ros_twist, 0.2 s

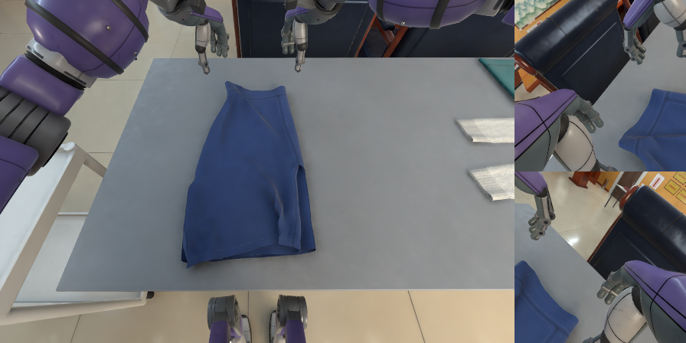R 681 -90 892, 0 0 -100, 97 26 0, 61, tips 15 9 124, 21 85 125, 4 84 125, -13 85 122. L 669 103 892, 0 0 -100, -90 43 0, 60, tips 15 -9 124, 21 -84 125, 4 -84 125, -13 -85 122. Base. Head 0 60. Camera 179 -1 1191, 50 0 -87, 0 -100 0

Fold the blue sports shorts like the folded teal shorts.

right_twist: {linear: {x: 0.005, y: 0.004, z: -0.005}, angular: {x: 0.00, y: 0.00, z: 0.00}}
right_gripper: {position: 0.060}
right_thumb: {thumb_x: 0.000, thumb_y: 0.000, thumb_z: 0.000}
right_index: {index_x: 0.000, index_y: 0.000, index_z: 0.000}
right_middle: {middle_x: 0.000, middle_y: 0.000, middle_z: 0.000}
right_ring: {ring_x: 0.000, ring_y: 0.000, ring_z: 0.000}
left_twist: {linear: {x: 0.005, y: -0.008, z: -0.005}, angular: {x: 0.00, y: 0.00, z: 0.02}}
left_gripper: {position: 0.060}
left_thumb: {thumb_x: 0.000, thumb_y: 0.000, thumb_z: 0.000}
left_index: {index_x: 0.000, index_y: 0.000, index_z: 0.000}
left_middle: {middle_x: 0.000, middle_y: 0.000, middle_z: 0.000}
left_ring: {ring_x: 0.000, ring_y: 0.000, ring_z: 0.000}
cmd_vel: {linear: {x: 0.000, y: 0.000}, angular: {z: 0.00}}
head: {pan: 0.00, tilt: 0.00}
